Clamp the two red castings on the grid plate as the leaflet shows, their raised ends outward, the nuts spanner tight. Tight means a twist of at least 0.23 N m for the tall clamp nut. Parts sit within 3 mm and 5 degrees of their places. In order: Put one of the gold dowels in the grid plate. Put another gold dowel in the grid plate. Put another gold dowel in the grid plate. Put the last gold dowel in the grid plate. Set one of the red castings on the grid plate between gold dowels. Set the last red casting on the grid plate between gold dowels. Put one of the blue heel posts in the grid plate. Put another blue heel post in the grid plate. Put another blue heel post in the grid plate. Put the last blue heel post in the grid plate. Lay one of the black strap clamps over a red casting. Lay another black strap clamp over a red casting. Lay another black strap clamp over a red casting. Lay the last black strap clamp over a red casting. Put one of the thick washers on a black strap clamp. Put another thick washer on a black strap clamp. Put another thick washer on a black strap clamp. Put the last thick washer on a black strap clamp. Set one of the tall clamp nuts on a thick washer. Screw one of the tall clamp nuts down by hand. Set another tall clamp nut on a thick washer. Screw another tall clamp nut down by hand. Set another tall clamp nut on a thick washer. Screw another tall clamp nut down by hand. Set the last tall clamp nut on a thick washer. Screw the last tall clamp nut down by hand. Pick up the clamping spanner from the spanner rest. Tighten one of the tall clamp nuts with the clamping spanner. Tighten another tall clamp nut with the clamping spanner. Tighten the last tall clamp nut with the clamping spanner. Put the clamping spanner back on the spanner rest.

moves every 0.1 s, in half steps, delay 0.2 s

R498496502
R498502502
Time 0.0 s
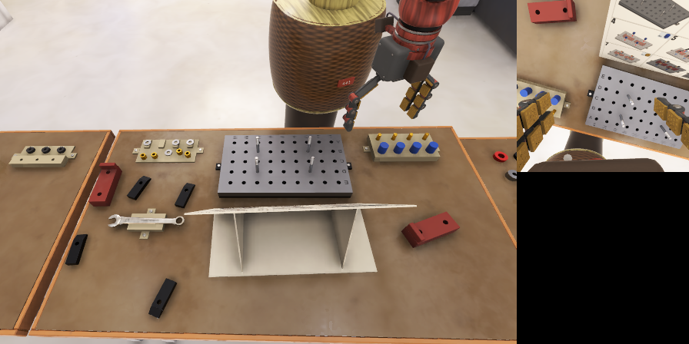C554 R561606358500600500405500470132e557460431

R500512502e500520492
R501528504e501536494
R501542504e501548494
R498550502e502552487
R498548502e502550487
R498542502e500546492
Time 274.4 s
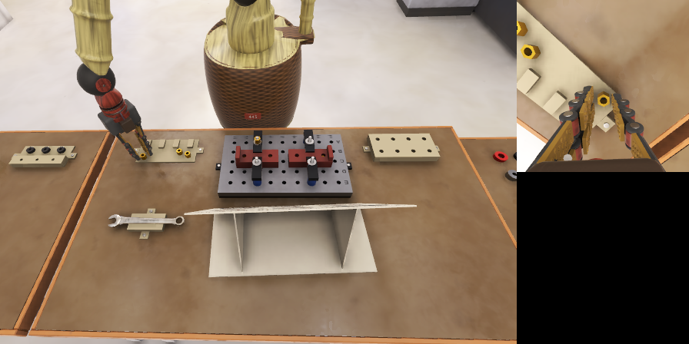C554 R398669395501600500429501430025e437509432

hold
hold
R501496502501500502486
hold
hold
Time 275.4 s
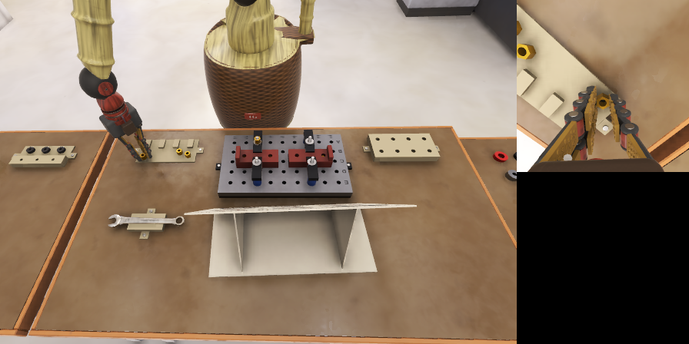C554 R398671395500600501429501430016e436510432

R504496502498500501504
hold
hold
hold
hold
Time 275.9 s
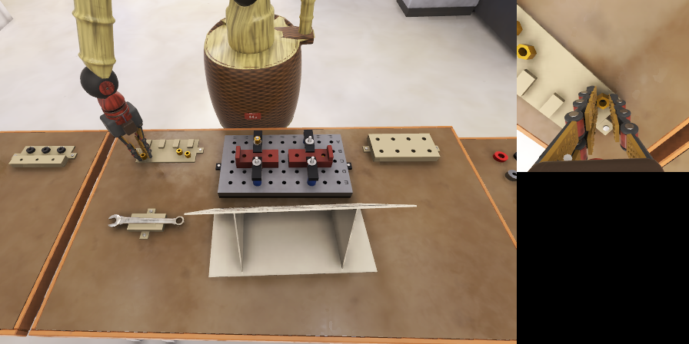C554 R398671395500600500429500430016e437510432

hold
R501472502500498500500
R504444502500494500500
R512410500500478500500
R527392498502460499500
R550390490500450500500
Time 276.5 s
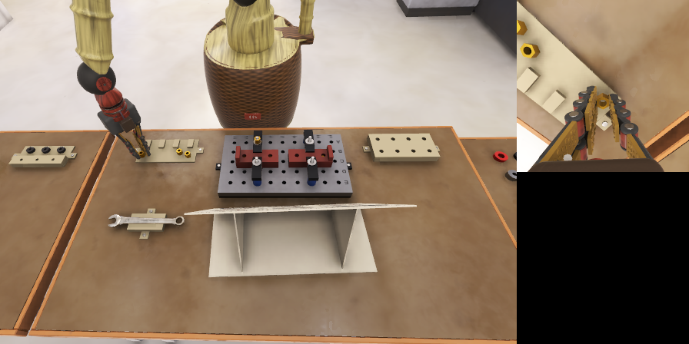C554 R398668395500600500429500429016e439507434

R574406484502448499500
R601438478502448499500
R617466473501446497500
R628488474501446497500
R628494474501446497500
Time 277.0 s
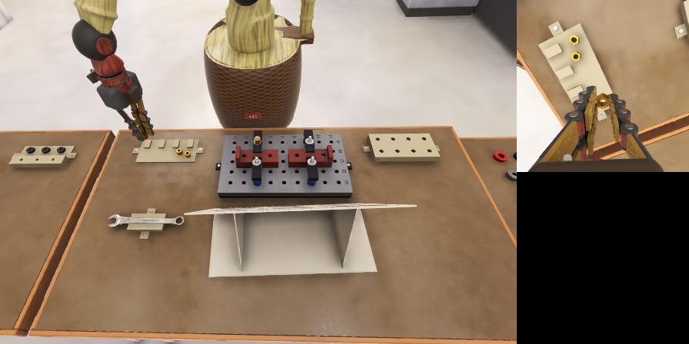C554 R413643392499600500464500407016e456491442

R628496474501446497500
R627496472500446496500
R628496474498446497500
R628496474498448497500
R628494474500448496500
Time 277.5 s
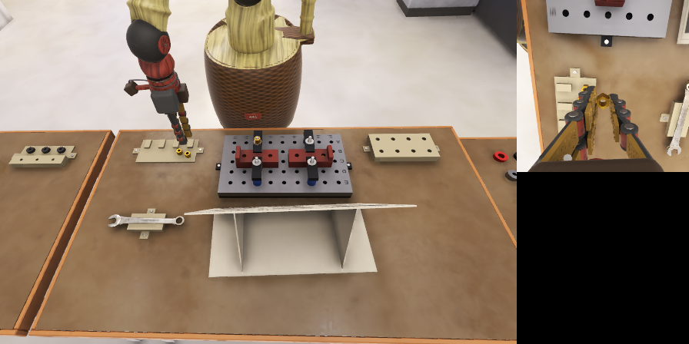C554 R445641385499600501510501401016e472487442

R627496472500448496500
R623498472501448497500
R613500475501452497500
R595506479500458496500
R576512483498468497500
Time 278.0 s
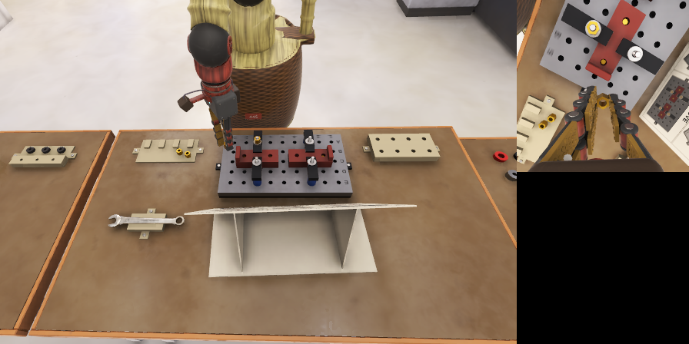C554 R477641378498600501553501416016e485487440

R548520491498480497500
R526522496
R507516500
hold
R498498501500498500500
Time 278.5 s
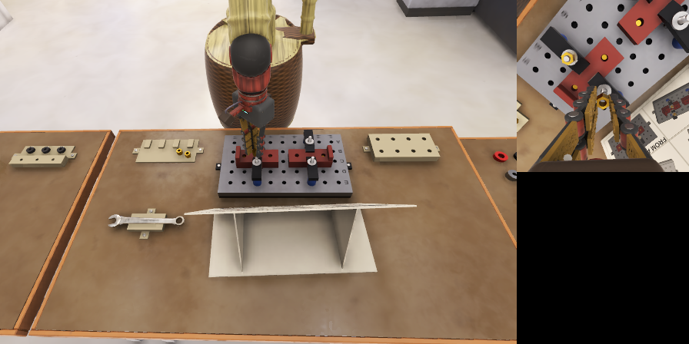C554 R494645374499600500572501431016e492489435

hold
hold
hold
hold
R495498503
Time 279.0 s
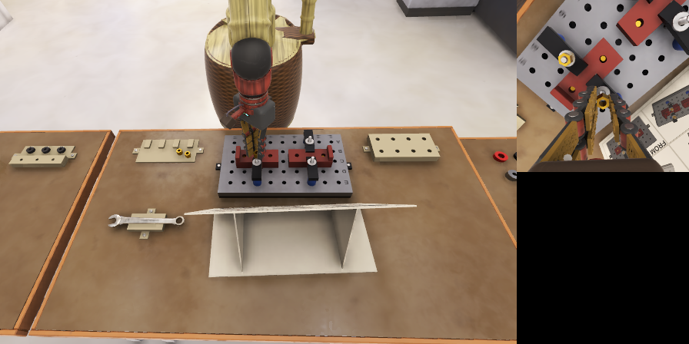C554 R494646374500600500573501431016e492490434

hold
R495496503
hold
hold
hold
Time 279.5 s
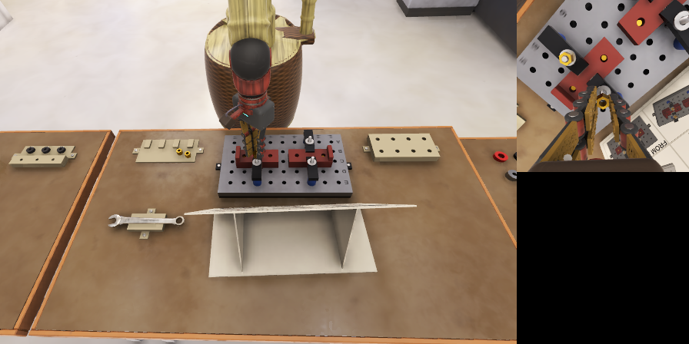C554 R494646374500600500573500431016e492490434

R499500503
R499504503
R499508503
R498508501
R498508501
R498508501
R499508503
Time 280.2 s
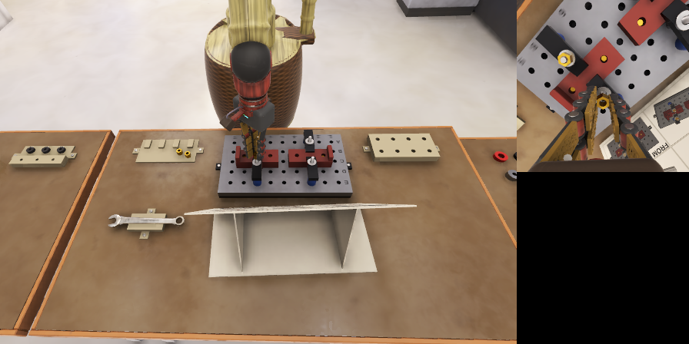C554 R494648374500600501573501431016e492491433

R499508503
R499508503
R498508504
R497506502
hold
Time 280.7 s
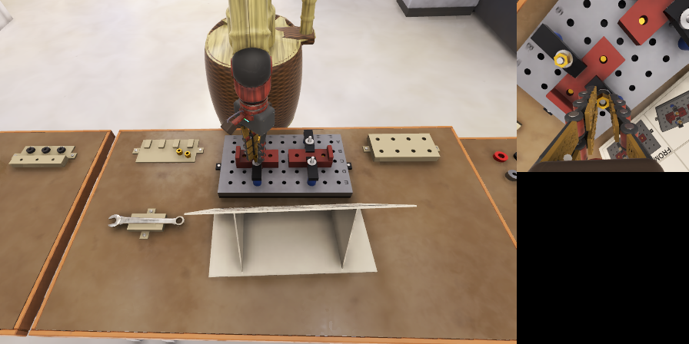C554 R494651374500600500573501431016e492492431

R499500503
hold
hold
R499500503500546500500
R499500503500590500500
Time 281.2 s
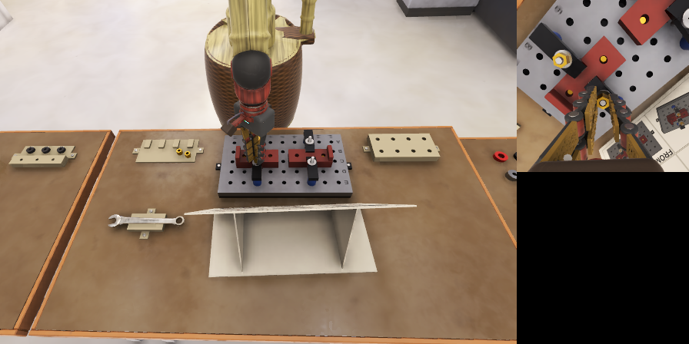C554 R494652374500600500573500431016e492493430

R499500503499612498500
R499500503499614498500
R499500503500616500500
R499500503500616500500
R499500503500614500500
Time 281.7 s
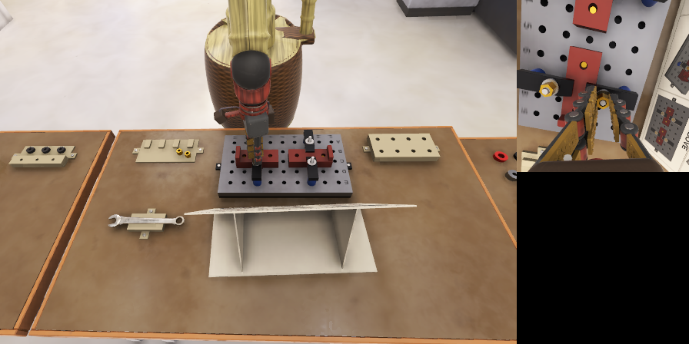C554 R494652374500600500512500401016e492493430

R499500503500610500500
R499500503500584500500
R499500503498558501500
R499500503498542501500
R499500503500540500500
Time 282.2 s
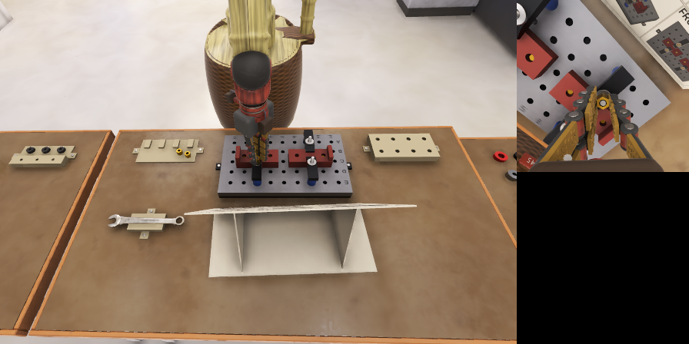C554 R494652374500600501431500427016e492493430

R499500503499538498500
R499500503499544498500
R499500503500568500500
R499500503500596500500
R499500503499610498500
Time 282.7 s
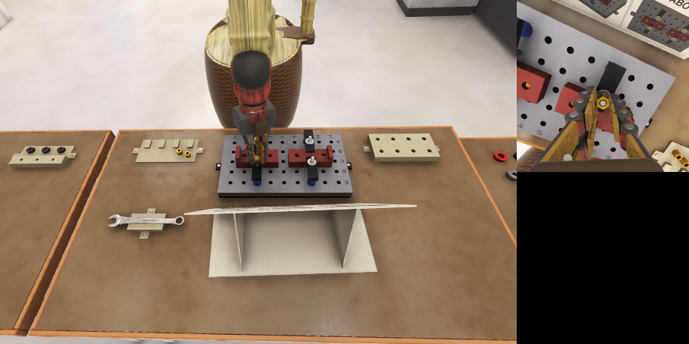C554 R494652374500600500408500461016e492493430

R499500503499614498500
R499500503500614500500
R499500503500616500500
R499500503497616499500
R499500503498614501500
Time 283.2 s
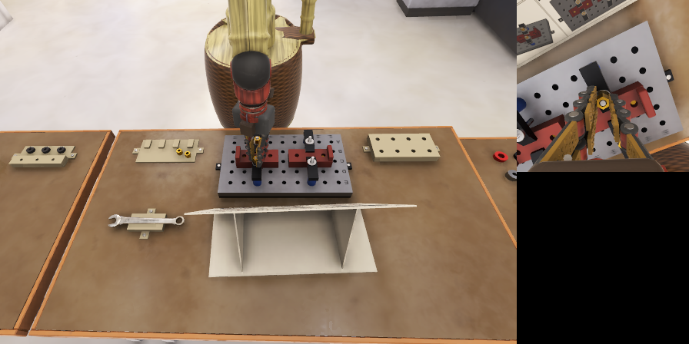C554 R494652374500600500409500541016e492493430

R499500503500614500500
R499500503499614498500
R499500503499616498500
R499500503499616498500
R499500503500614500500
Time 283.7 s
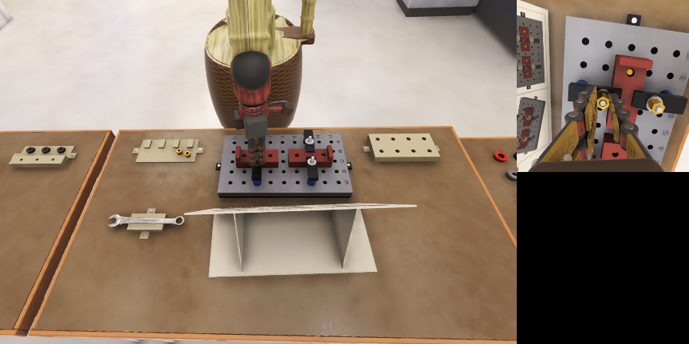C554 R494652374500600501496499600016e492493430

R499500503498614501500
R499500503498614501500
R499500503499608498510
R499500503499570498509
R498500501500530500500
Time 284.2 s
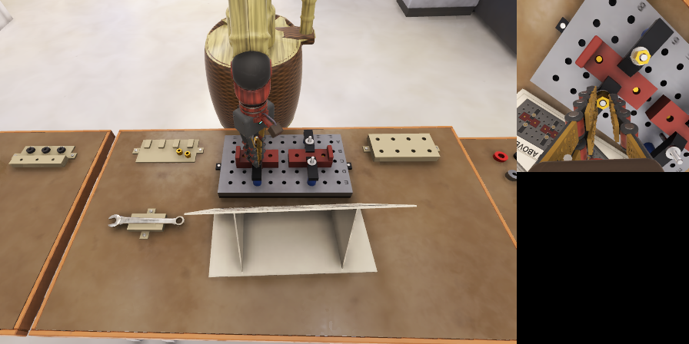C554 R494652374500600501582500557016e492493430

hold
R498498501
hold
R498496504498492501500
R499496503500456500500
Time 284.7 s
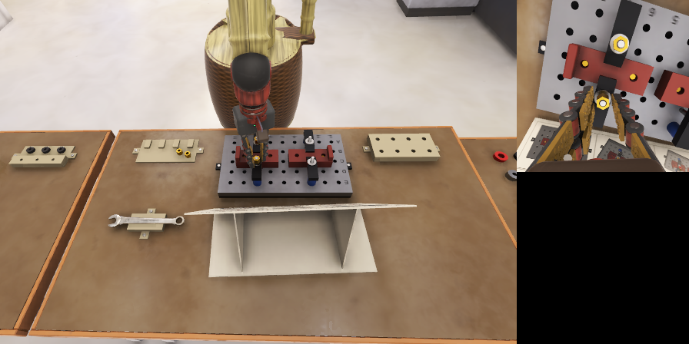C554 R494652374500600501596500528025e492494429

R498496501500414500500
R498496501500392500500
R498496501500386500500
R499496503500386500500
R498498501502386499500
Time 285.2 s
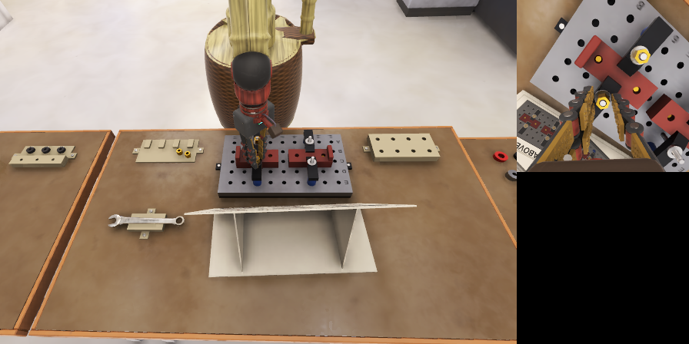C554 R494652374499600500571500571025e492493430

R499498503502386499500
R498498501500386500500
R498496504500388500500
R498496504500388500500
R497496502502386499500
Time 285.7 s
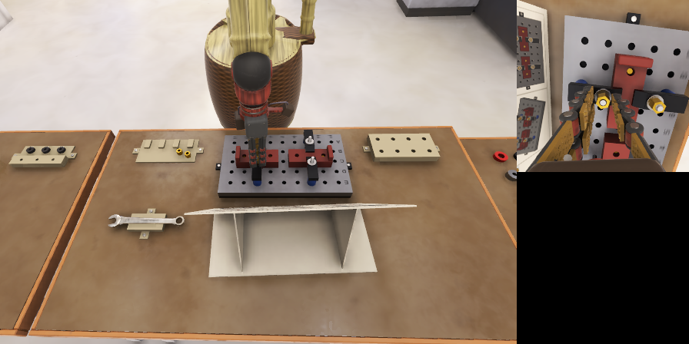C554 R494652374500600501487499599025e492493430

R498498501502386499500
R498498501500386500500
R499498503500388500500
R498496504500388500500
R498496504500386500500
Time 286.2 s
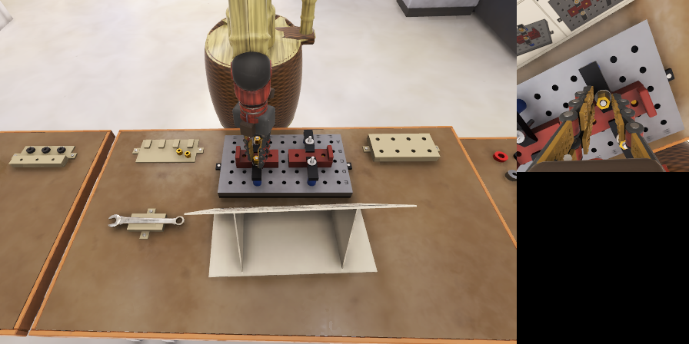C554 R494652374500600500406500533025e492493430

R498496501500386500500
R498498501500386500500
R498498501500386500500
R498498504500388500500
R498496504500388500500
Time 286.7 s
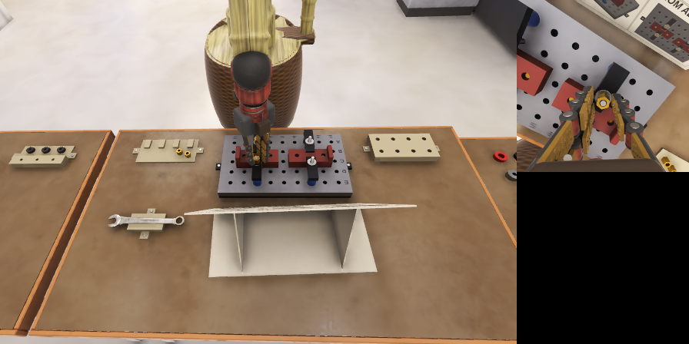C554 R494652374500600500422500438025e492493430

R499496503500386500500
R498496501500386500500
R498498501500386500500
R498498501500388500500
R499498503500394500500
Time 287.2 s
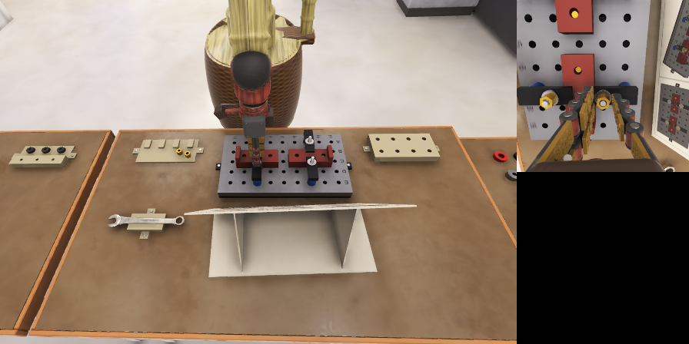C554 R494652374500600500511500401025e492493430

R498496504500432500500
R498496504500472500500
hold
R498498501500500500488
hold
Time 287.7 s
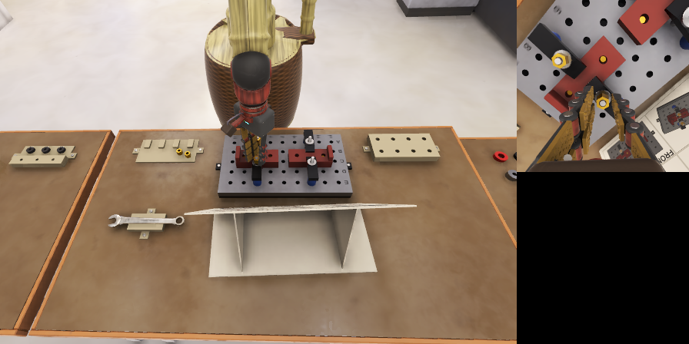C554 R494652374500600500573500431025e492493430

hold
hold
hold
hold
hold
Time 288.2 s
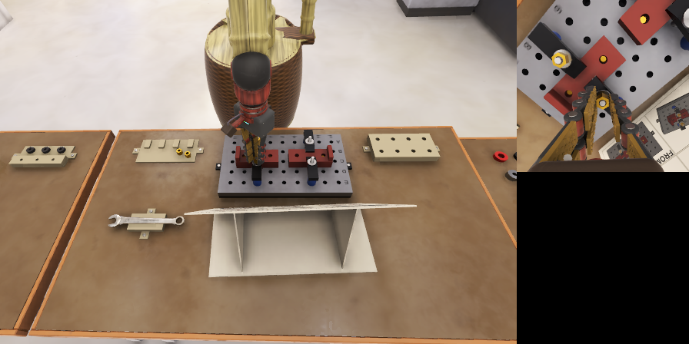C554 R494652374500600501573501431017e492493429

R499496503500500500495
hold
hold
hold
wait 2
R499496503500544500500
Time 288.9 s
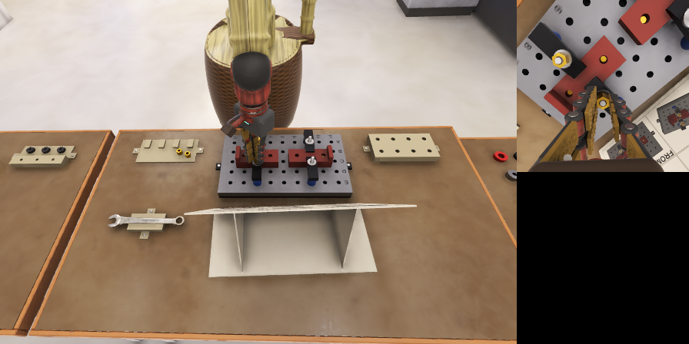C554 R494652374500600501573501431016e492493429

R499496503499590498500
R499496503499612498500
R499496503500608500500
R499496503500584500500
R499496503500558500500
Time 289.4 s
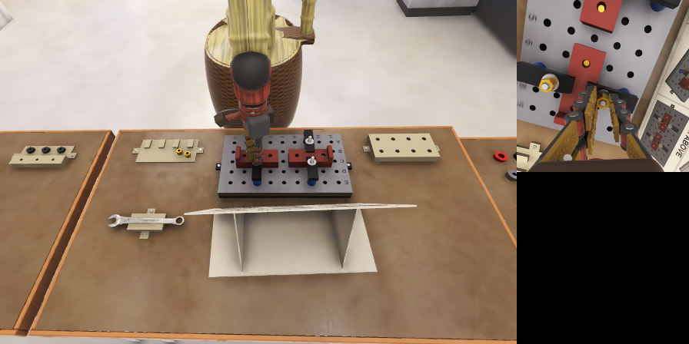C554 R494652374500600501522500402016e492493430

R499496503500542500500
R499496503500538500500
R499496503500536500500
R499496503500542500500
R499496503500566500500
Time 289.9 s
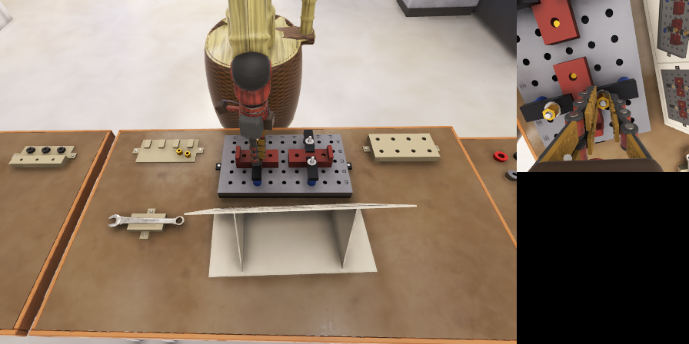C554 R494652374500600501474501403016e492493429

R499496503498594501500
R499496503498610501500
R499496503500614500500
R499496503499614498500
R499496503499612498500
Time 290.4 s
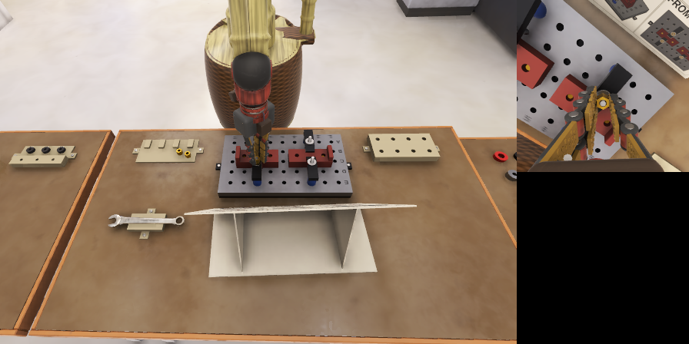C554 R494652374500600501416500446016e492493430

R499496503500612500500
R499496503500614500500
R499496503498614501500
R499496503498614501500
R499496503499614498500
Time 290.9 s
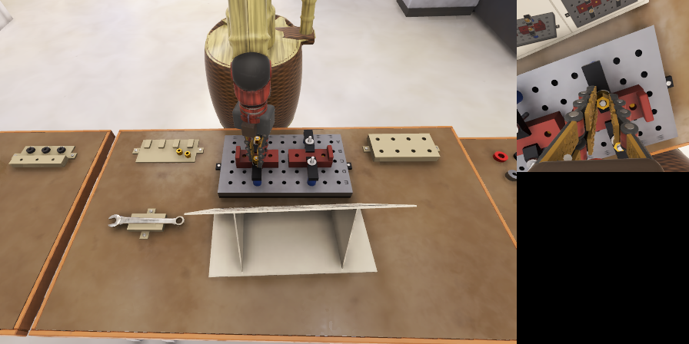C554 R494652374500600501409500542016e492493429

R499496503499614498500
R499496503500612500500
R499496503500608500500
R499496503500584500500
R499496503500556500500
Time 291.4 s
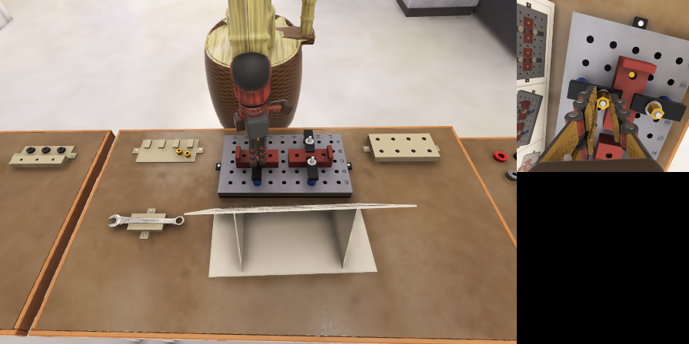C554 R494652374500600501486499599016e492493430

R499496503500542500500
R499496503498538501500
R499496503498538501500
R499496503500542500500
R499496503499566498500
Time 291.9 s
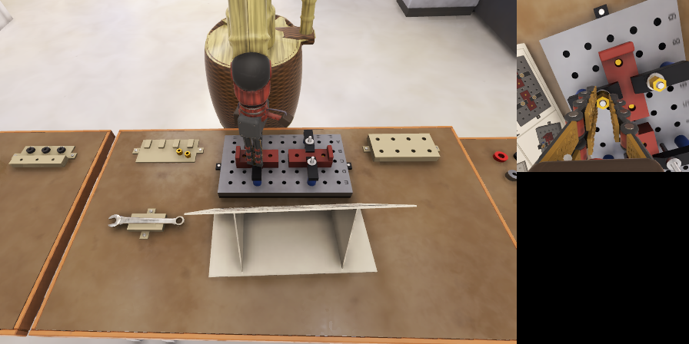C554 R494652374500600500534500594016e492493430

R499496503499594498500
R499496503500610500500
R499496503500606500510
R499496503500568500508
R499496503500528500500
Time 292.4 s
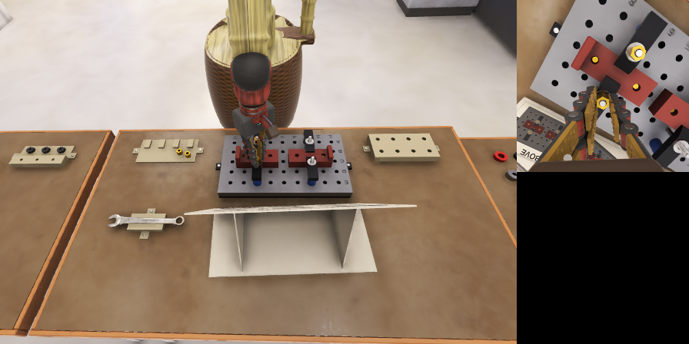C554 R494652374500600501588500548016e492493430

hold
hold
hold
R497498499500492500500
R497498499500458500500
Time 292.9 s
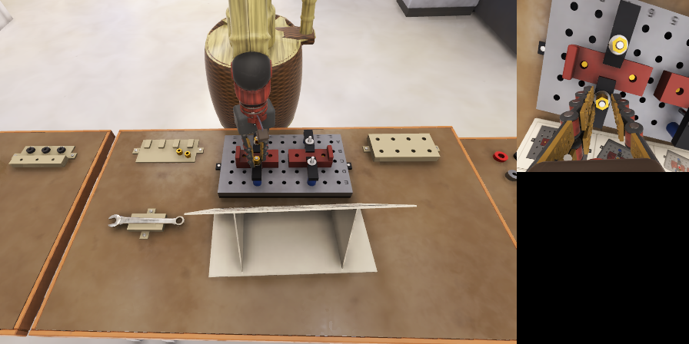C554 R494652374500600501596500528024e492493430

R498496501500418500500
R499496503500396500500
R498496504500392500500
R498498504500394500500
R498496501499394498500
